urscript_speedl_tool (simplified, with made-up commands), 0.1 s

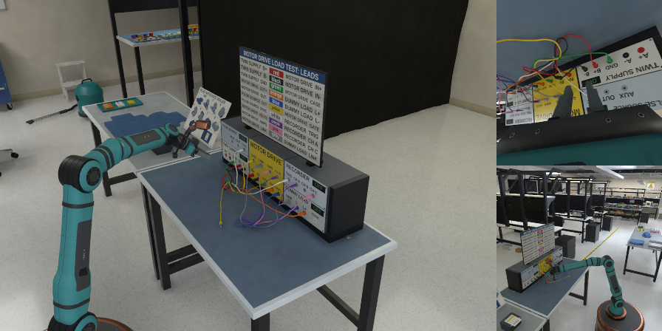R -218 890 1851, 77 61 20, -25 0 97, 26. Camera 1070, -1 46 89, 100 2 0

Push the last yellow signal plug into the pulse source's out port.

speedl(in_tool([-0.010, -0.141, 0.028, 0.55, 0.13, 0.43]), a=5)
rq_move(195)
